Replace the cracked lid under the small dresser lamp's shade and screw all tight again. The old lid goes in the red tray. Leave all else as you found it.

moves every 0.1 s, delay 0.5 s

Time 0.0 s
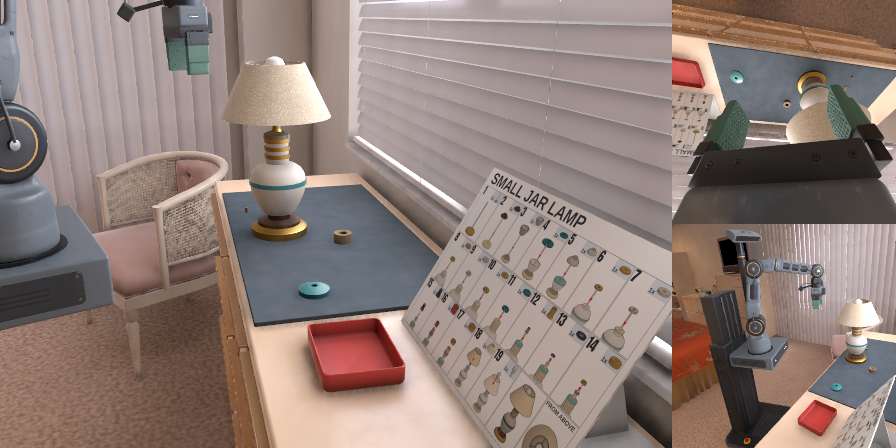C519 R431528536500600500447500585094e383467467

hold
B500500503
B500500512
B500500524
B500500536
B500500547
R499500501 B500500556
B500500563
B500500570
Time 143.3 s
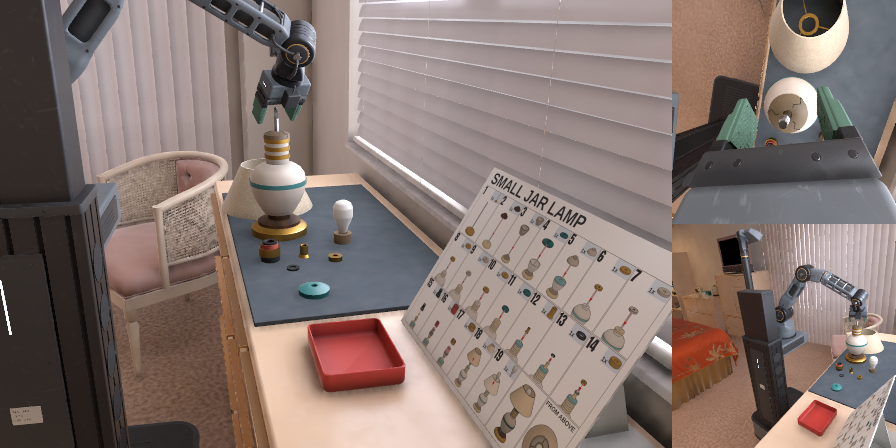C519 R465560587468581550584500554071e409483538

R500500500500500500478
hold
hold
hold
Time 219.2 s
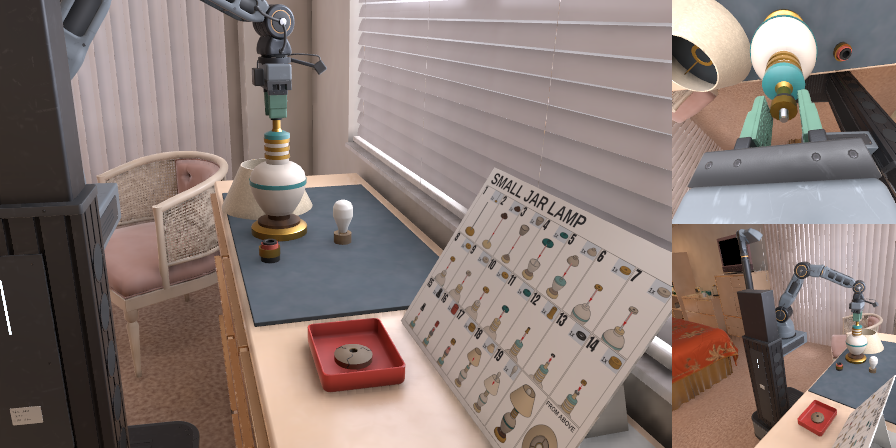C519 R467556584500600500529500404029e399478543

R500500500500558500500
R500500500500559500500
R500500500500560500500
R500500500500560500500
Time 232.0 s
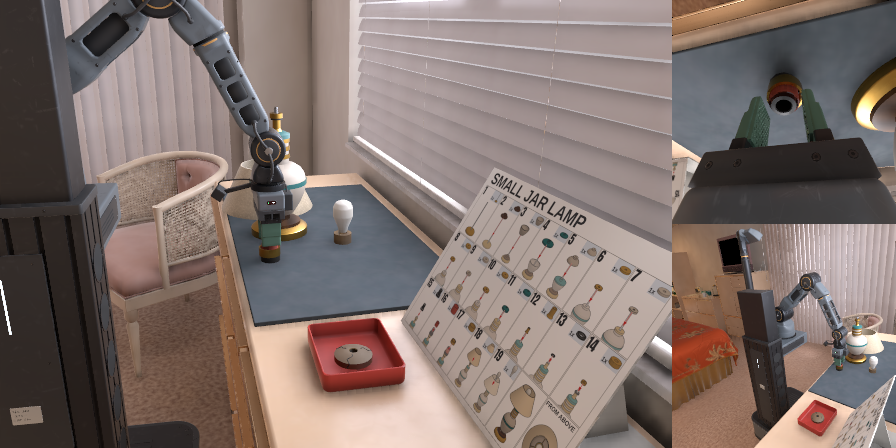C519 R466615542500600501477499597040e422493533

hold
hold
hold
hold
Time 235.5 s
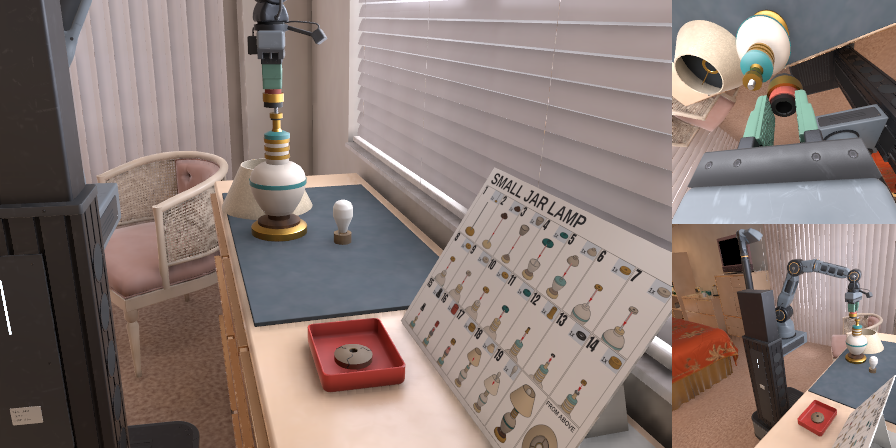C519 R467538575500600500515500401027e393474537

R499504500
hold
hold
R500500500
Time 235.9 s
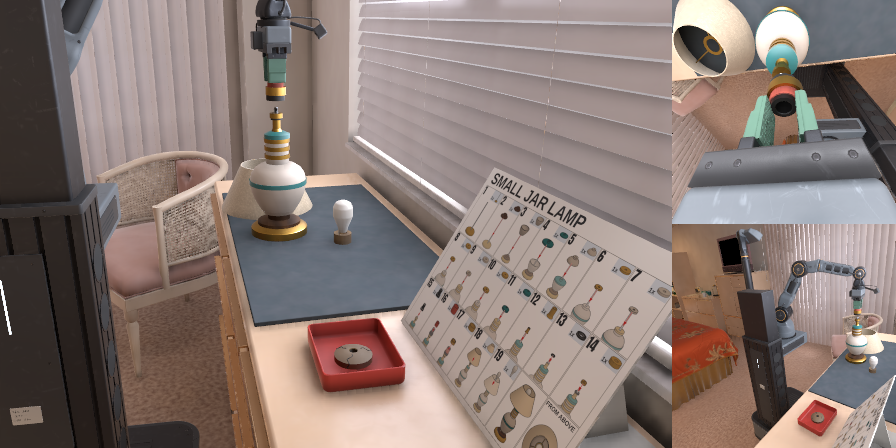C519 R467538584500600500530500405027e395476541

R500502500
R500504500
R500504500
R500504500
R500504500
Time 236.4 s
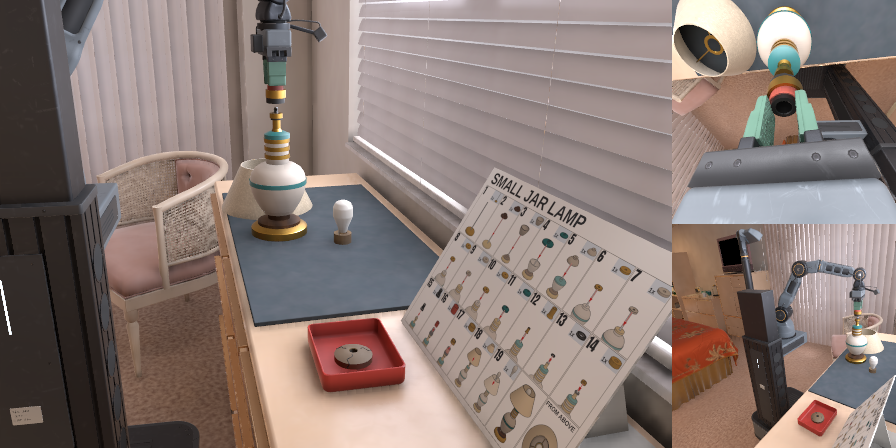C519 R467539584500600501531501405027e395476541

R500504500
R500504500
R500504500
R500505500
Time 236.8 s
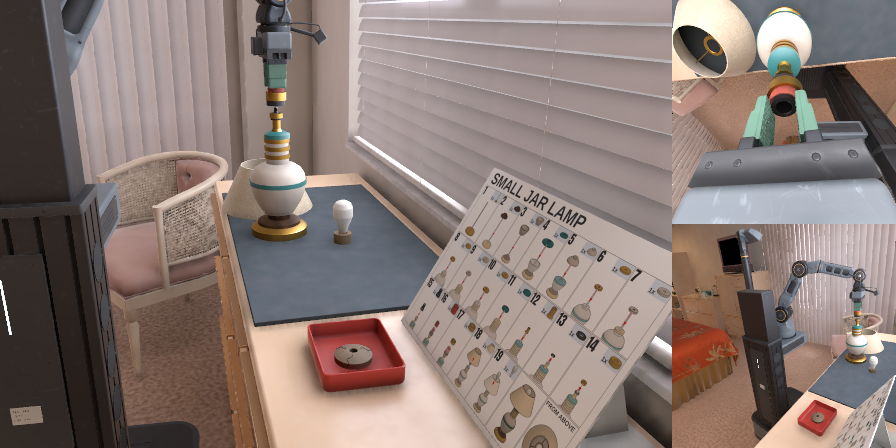C519 R467541584500600501531501405027e396476541

R500505500
R500500500
hold
hold
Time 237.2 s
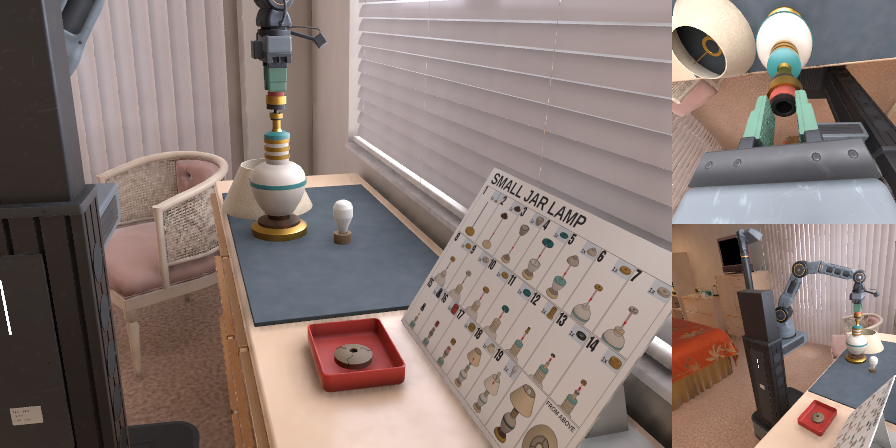C519 R467542584500600500531501405027e396476541

hold
hold
hold
R500500500499525500500
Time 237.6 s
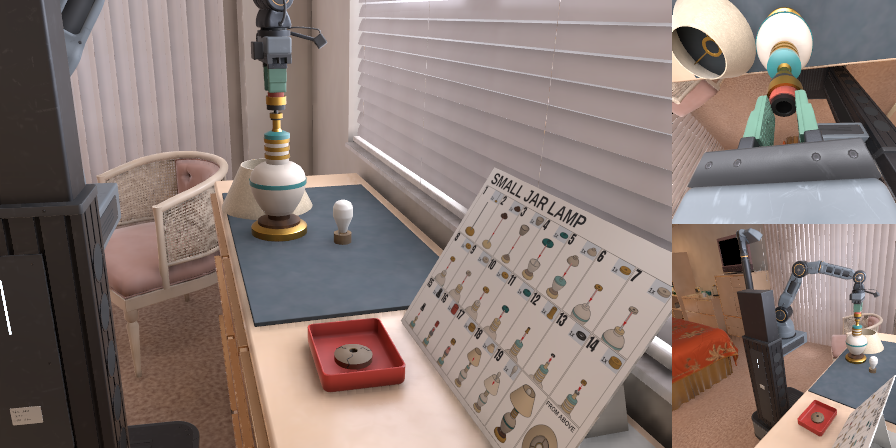C519 R467542584500600501531501405027e396476541

R500500500499550500500
R500500500500559500500
R500500500499560500500
R500500500499560500500
R500500500499560500500
R500500500499560500500
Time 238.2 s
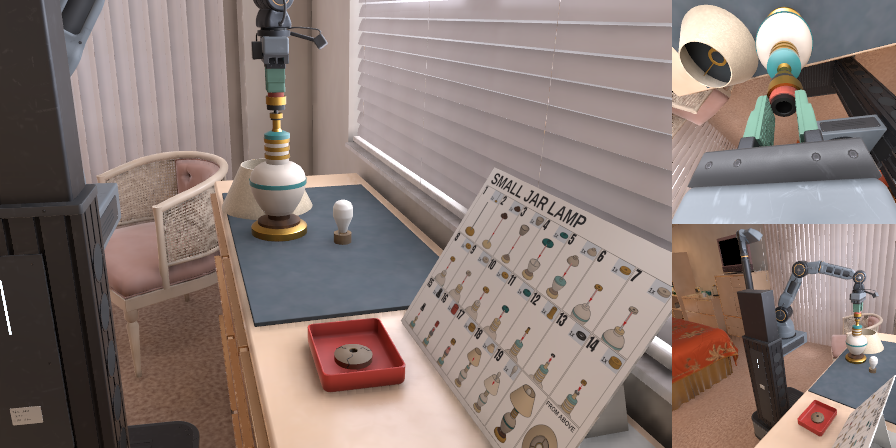C519 R467542584500600500495500400027e396476541

R500500500500559500500
R500500499500560500500
R500500499500560500500
R500500499500561500500
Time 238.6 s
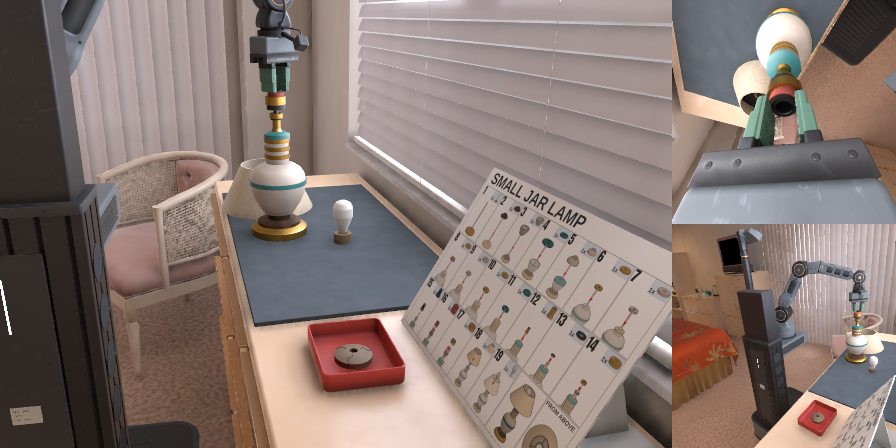C519 R467543584500600500426500433027e396476541

R500500499500560500500
R500500499500560500500
R500500499500560500500
R500500499500560500500
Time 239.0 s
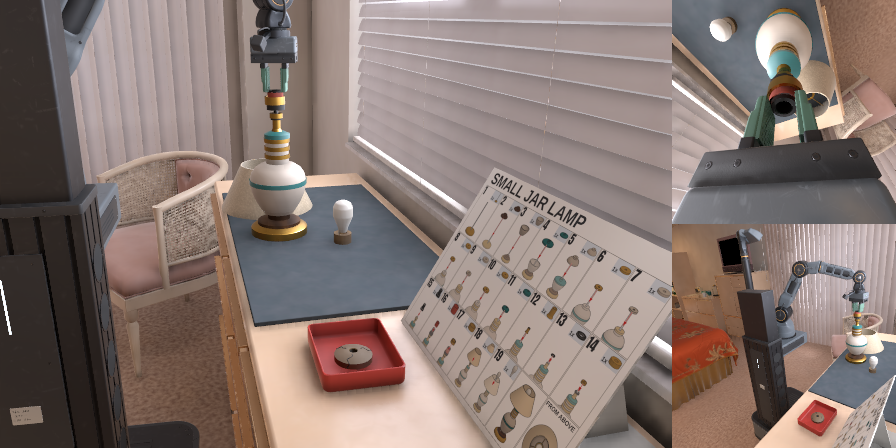C519 R467543584500600500404500527027e396476541

R500500499500560500500
R499500499500560500500
R499500499500560500500
R499500500500560500500
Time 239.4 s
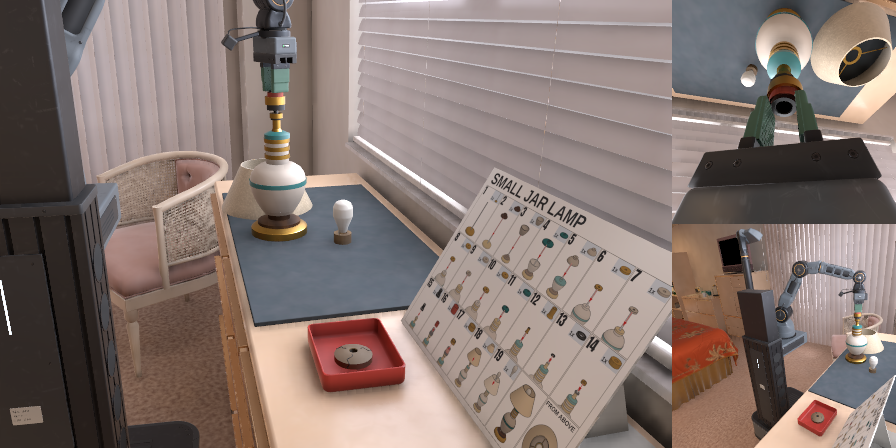C519 R467543584500600500451500587027e396476541

R499500500499560500500
R499500500500560500500
R499500500500560500500
R500500500500560500500
